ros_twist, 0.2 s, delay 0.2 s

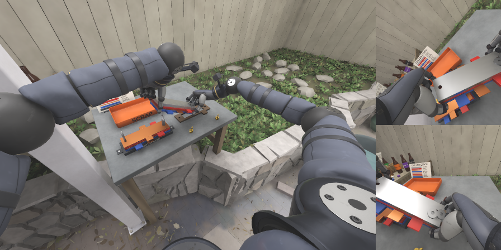R 605 -277 65, -11 71 -69, 99 17 1, 35, tips 15 13 124, 15 80 125, 6 45 63, -10 43 56, -22 42 51. L 577 -114 155, -2 20 -98, -99 -16 -1, 35, tips 15 -12 124, 15 -79 125, 6 -45 62, -10 -42 56, -22 -41 51. Base. Camera 126 -37 466, 66 -32 -69, -43 -90 0

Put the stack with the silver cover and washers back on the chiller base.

right_twist: {linear: {x: 0.007, y: -0.036, z: -0.011}, angular: {x: 0.13, y: 0.03, z: 0.00}}
right_gripper: {position: 0.020}
right_thumb: {thumb_x: 0.000, thumb_y: 0.000, thumb_z: 0.000}
right_index: {index_x: 0.000, index_y: 0.000, index_z: 0.000}
right_middle: {middle_x: 0.000, middle_y: 0.000, middle_z: 0.000}
right_ring: {ring_x: 0.000, ring_y: 0.000, ring_z: 0.000}
right_little: {little_x: 0.000, little_y: 0.000, little_z: 0.000}
left_twist: {linear: {x: 0.008, y: -0.044, z: 0.008}, angular: {x: 0.14, y: 0.03, z: 0.00}}
left_gripper: {position: 0.020}
left_thumb: {thumb_x: 0.000, thumb_y: 0.000, thumb_z: 0.000}
left_index: {index_x: 0.000, index_y: 0.000, index_z: 0.000}
left_middle: {middle_x: 0.000, middle_y: 0.000, middle_z: 0.000}
left_ring: {ring_x: 0.000, ring_y: 0.000, ring_z: 0.000}
left_little: {little_x: 0.000, little_y: 0.000, little_z: 0.000}
cmd_vel: {linear: {x: 0.000, y: 0.000}, angular: {z: 0.00}}
